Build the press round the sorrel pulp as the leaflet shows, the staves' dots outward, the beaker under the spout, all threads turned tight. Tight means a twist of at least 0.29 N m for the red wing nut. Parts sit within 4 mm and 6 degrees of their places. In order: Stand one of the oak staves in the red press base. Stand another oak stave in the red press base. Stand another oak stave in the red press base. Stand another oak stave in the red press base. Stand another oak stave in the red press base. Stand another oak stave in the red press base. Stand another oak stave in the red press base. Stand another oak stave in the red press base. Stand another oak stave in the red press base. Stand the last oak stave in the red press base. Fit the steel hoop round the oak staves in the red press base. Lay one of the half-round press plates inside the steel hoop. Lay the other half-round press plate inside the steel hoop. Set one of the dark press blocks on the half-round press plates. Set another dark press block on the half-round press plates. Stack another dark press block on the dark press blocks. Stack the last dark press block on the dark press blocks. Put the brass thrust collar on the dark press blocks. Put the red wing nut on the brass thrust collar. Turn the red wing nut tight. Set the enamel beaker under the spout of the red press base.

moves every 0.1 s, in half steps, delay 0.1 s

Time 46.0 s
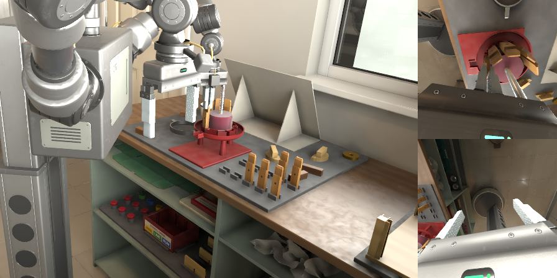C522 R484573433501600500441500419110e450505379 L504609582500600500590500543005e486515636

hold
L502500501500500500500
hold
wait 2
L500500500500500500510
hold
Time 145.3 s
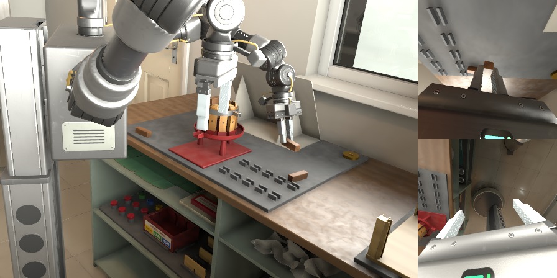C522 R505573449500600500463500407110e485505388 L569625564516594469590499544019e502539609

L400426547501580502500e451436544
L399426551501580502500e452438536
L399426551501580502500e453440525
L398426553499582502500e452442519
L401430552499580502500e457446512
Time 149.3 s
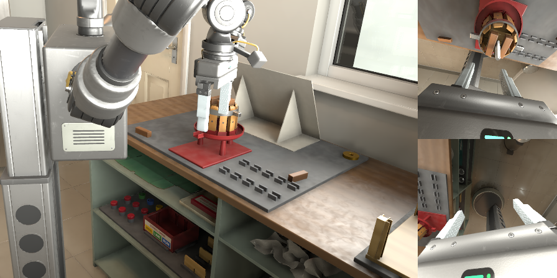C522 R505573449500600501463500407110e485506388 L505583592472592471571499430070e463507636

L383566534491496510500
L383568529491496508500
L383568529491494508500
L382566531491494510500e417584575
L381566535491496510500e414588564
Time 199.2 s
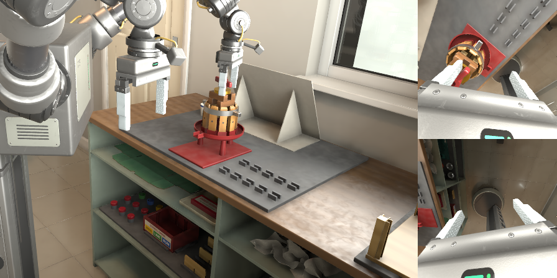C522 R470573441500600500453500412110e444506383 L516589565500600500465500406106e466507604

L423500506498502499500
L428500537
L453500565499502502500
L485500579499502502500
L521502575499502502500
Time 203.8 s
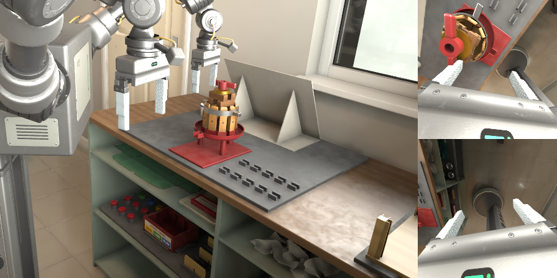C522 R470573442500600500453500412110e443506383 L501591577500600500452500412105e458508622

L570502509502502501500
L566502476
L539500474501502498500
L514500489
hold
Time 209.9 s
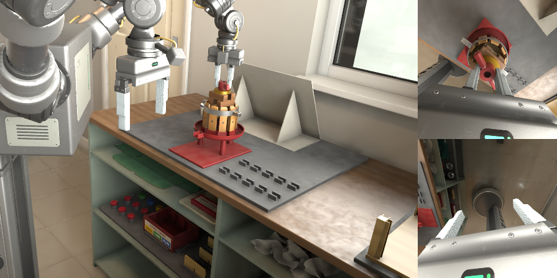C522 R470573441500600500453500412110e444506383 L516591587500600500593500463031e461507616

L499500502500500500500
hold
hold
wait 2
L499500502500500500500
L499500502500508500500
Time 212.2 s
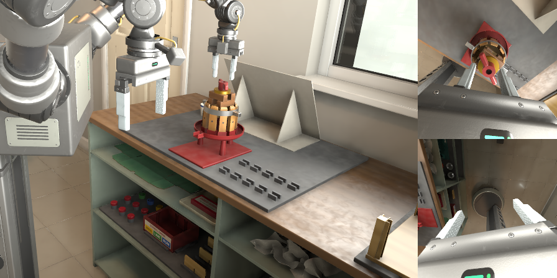C522 R470573441500600501453501412110e443506383 L515581594499600498595500470050e456504619

L483480625489434501500
L484494629489432501500e458518571
L485494627489430501500e458518565
L485492627490430499500e459522561
L485492627492430498500e458526556
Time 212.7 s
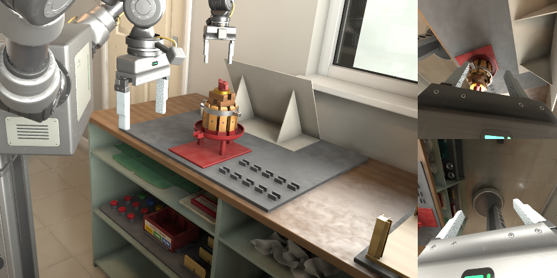C522 R470573442500600500453500412110e444506383 L511577628504599488594500533078e445509638

L485494627493430496500e464524550
L486494629493430494500e466522542
L488494630494430492500
L488494630494430492500
L489514620496436493500
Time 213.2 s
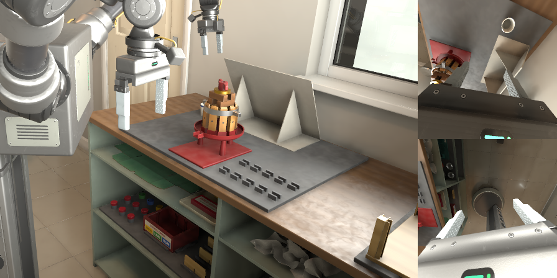C522 R470573442500600500453500412110e443506383 L507576663518598487555501584078e437516649

L491548606498444493500
L495584574500462494500
L499614537501482496500e469564549
L502628509e476574545
L501630498502500501500e487580538
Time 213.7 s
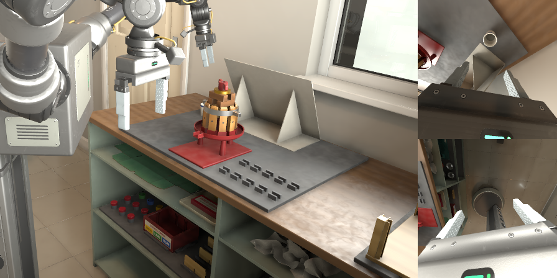C522 R470573442500600500453500412110e443506383 L505596680525597492528501596078e431528658

L503628497e491582531
L503626497e497584524
L501612498
L500584500
L501554498e498540508
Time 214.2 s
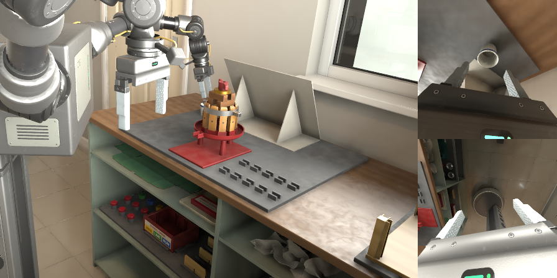C522 R470573442500600500453500412110e443506383 L505630680524597493527500596078e430550666

L499528498e496524505
L501510498e495506503
Le500502500
hold
L500500500
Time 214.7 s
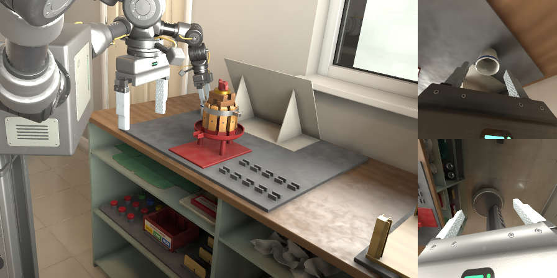C522 R470573442500600500453500412110e444506383 L505634679525597493528500596078e430554667

hold
L502502499
L505504497
L507518498
L504540499499500498500
L500544500
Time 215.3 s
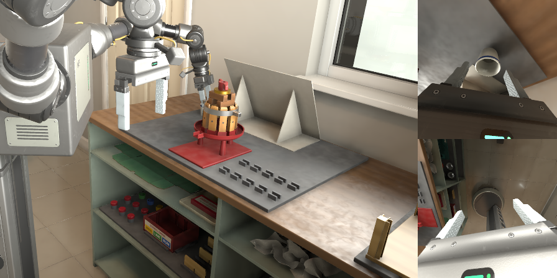C522 R470573441500600500453500412110e443506383 L506638679525597493528500596078e432556666

L498526501500500500500
L500506500500500500460
L501500498500500500460
L501498498500500500460
hold
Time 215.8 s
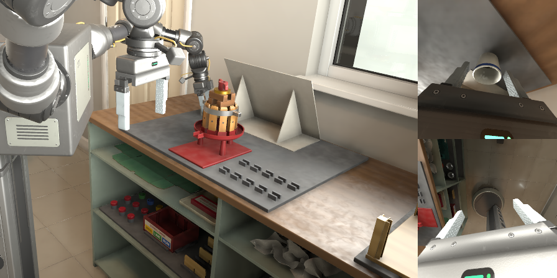C522 R470573442500600500453500412110e443506383 L506641679525597492528500596070e432557666

L500500500500500500460
L500500500500500500490
L497488495500508500490
L496464484500518500490
L493450467500538500500
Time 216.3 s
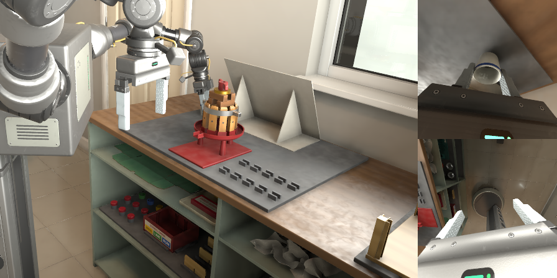C522 R470573442500600500453500412110e443506383 L506638677525596491534500594054e431556666

L489452445500564500500
L488456428500582500500e509462490
L487460425500588500500
L485458425500590500500
L485460426500590500500
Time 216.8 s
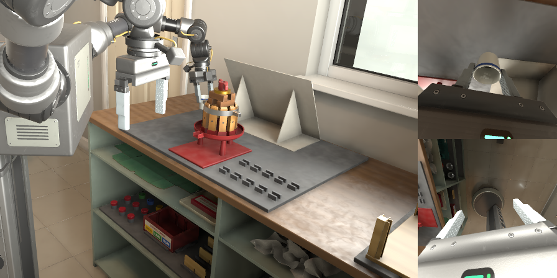C522 R470573442500600500453500412110e443506383 L503626660513596477587499549054e433547664

L483460426500590500500
L485460426500590500500e537450467
L484458428499590502500e541448462
L484458428499590502500e542450458
L483460430500590500500e539450455
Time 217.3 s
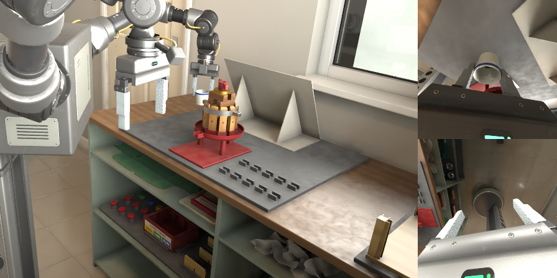C522 R470573442500600500453500412110e444505383 L499616643494597475597500475054e441537658

L485460433500590500500
L485458433500590500500
L485458433500588500500
L487460433500590500500e527438437
L488460436500590500500e521430429
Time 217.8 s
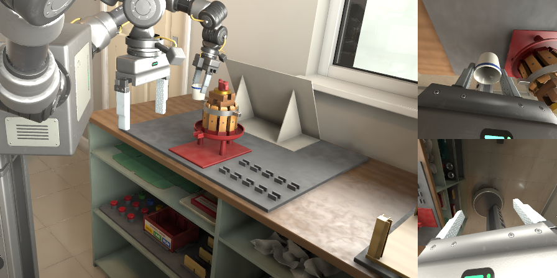C522 R470573442500600500453500412110e444506383 L495606624478597488546499411054e450524645

L489458434500590500500e516434427
L489458434500588500500
L490468449500568500500
L494486477500532500500
L499498498
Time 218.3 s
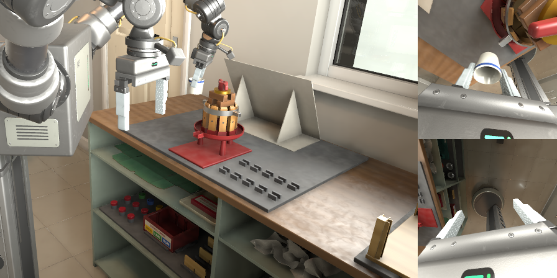C522 R470573441500600500453500412110e443506383 L492596609476597507475500403054e454508627

hold
hold
L501498498500500500500
L500496494500506500500
L497482470500538500500
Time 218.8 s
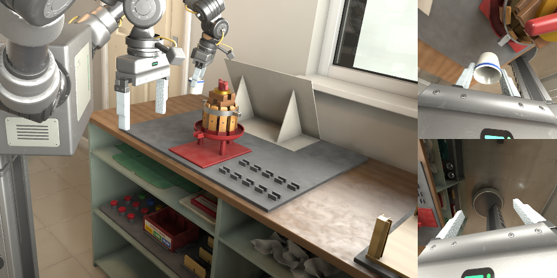C522 R470573442500600500453500412110e443506383 L492596609475597506474500403054e454508627

L496468444500570500500
L493458433502586501500
L492458431502590501500e489448434
L494458431500590500500e481450438
L495460432499588502500e475456444
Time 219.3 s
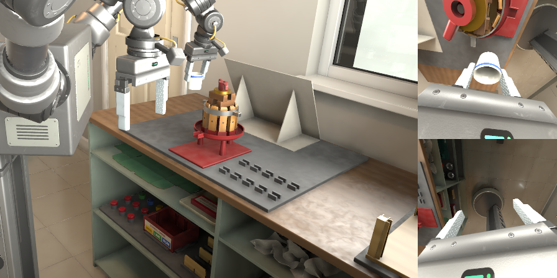C522 R470573441500600500453500412110e444505383 L491586592487597523414501449054e452495611

L495462434499588502500e473460452
L495460432498588499500e468462459
L494460429498588499500e464464466
L495462427500590500500e473478477
L495472427500588500500e488492490
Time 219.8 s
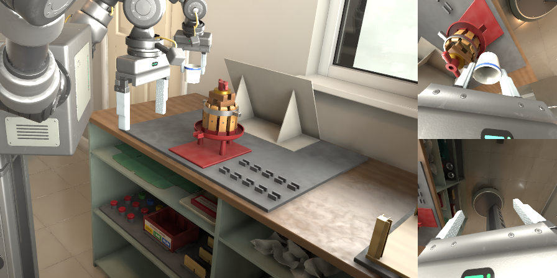C522 R470573442500600500453500412110e444506383 L490577575506596526402500522054e445487601

L495494432499584502500e498498493
L498546449499564502500e526514495
L499598468500540500500e558536494
L500628485498518499500e576554490
L499634496e584564485
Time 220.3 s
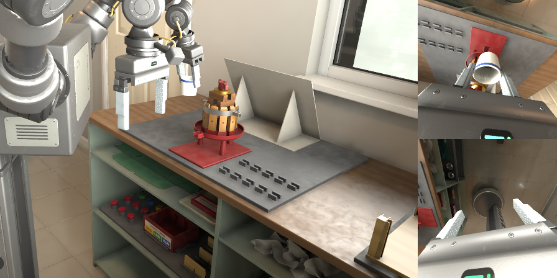C522 R470573442500600500453500412110e443506383 L489592561519596519431500572054e454493598

L500634500e585574480
L498634501500500500500e583584475
L498632501e580592472
L499624502e571594473
L499600502e552580478
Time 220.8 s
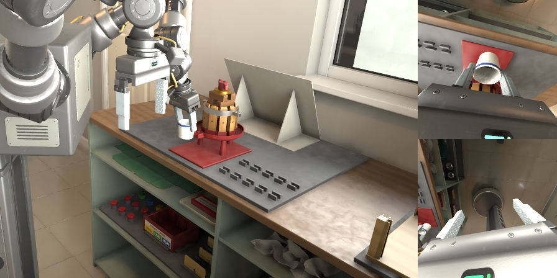C522 R470573442500600500453500412110e443506383 L489623561518597518431500573054e472510592

L499574502
L499542502
L499518502e513526506
hold
hold
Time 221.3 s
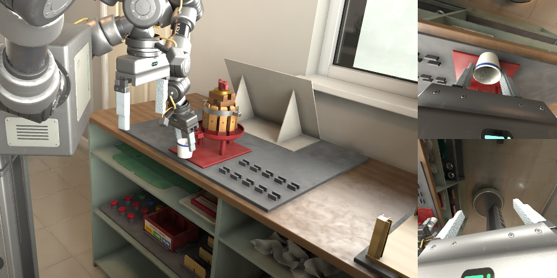C522 R470573442500600500453500412110e443506383 L489638561519597518431500572054e481525589

L500500500
hold
hold
hold
L512500514
L527502527498500499500e501518546
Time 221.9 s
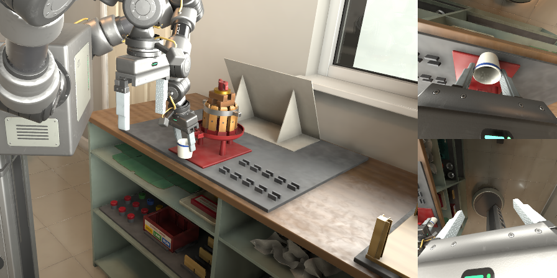C522 R470573442500600500453500412110e444506383 L489638561519597518431500572054e481526591

L534504533e501528559
L533504531e500524550
L520502518e499512525
L505502504
L499506498
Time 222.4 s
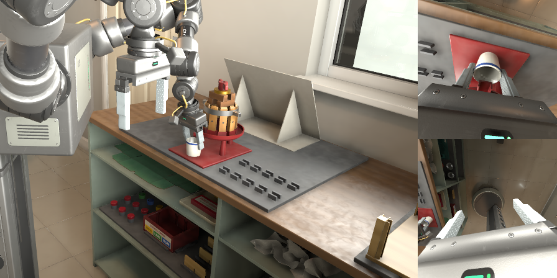C522 R470573442500600500453500412110e443506383 L496639568519597517431501572054e481531601

L499508498
hold
hold
L501500502500500500500
hold
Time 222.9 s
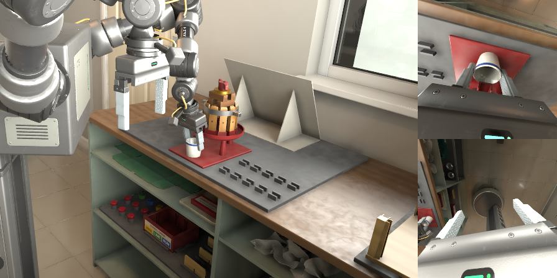C522 R470573442500600500453500412110e444506383 L496639568519597517431501572054e482531600

L500500500
hold
L500500500500500500512
hold
hold
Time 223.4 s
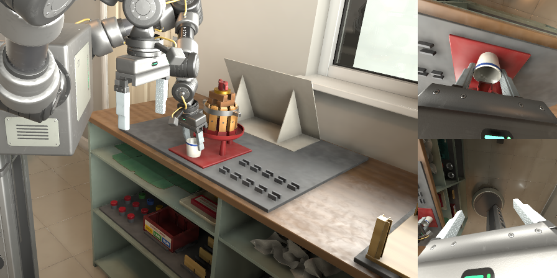C522 R470573442500600500453500412110e444506383 L496639568519596518431501572054e482531600

hold
hold
L498484499
L496460499
L487432500
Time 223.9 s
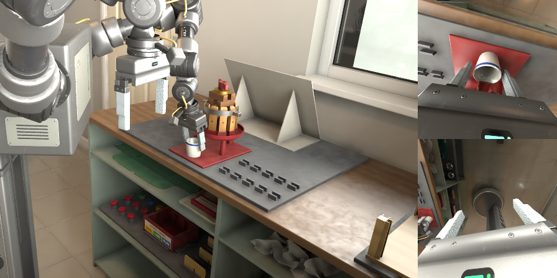C522 R470573442500600500453500412110e444506383 L496637568519597518431501572066e480528601

L479412502
L462404501
L446406500e442416512
L437410502e436416512
L434416503e433424513
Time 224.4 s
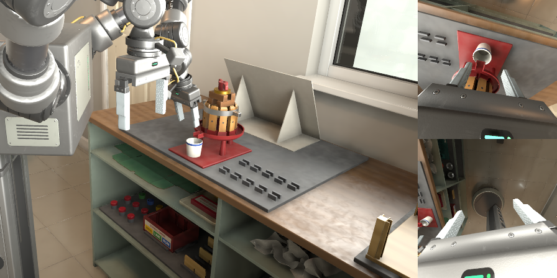C522 R470573442500600500453500412110e444506383 L486613568520596517431501572066e466507605

L441432503e442440514
L453448503e450454512
L472470502e469474507
Le487490502
hold
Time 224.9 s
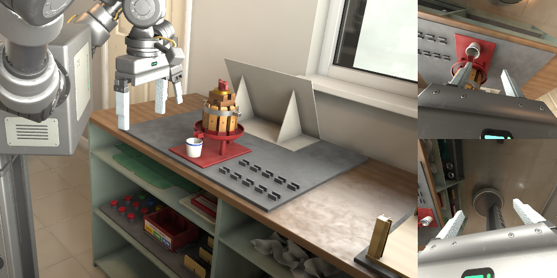C522 R470573442500600500453500412110e444506383 L475599568520596518431501572066e456497607

hold
L500500500
hold
hold
hold
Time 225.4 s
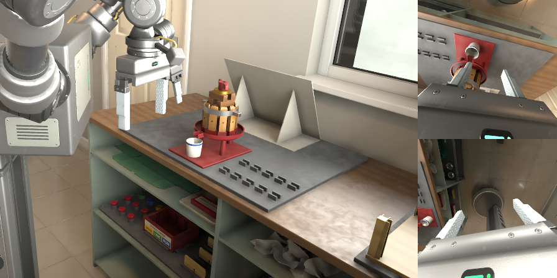C522 R470573442500600500453500412110e443506383 L474599568519596518431501572066e455497607

hold
hold
hold
hold
hold
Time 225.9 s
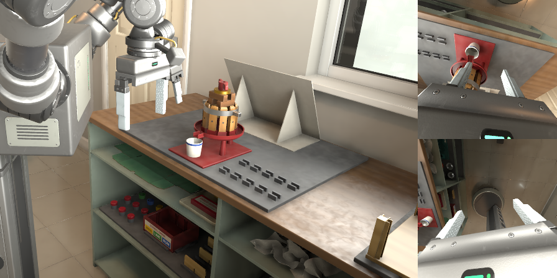C522 R470573442500600500453500412110e443506383 L475599568519597518431501572066e455497607

done
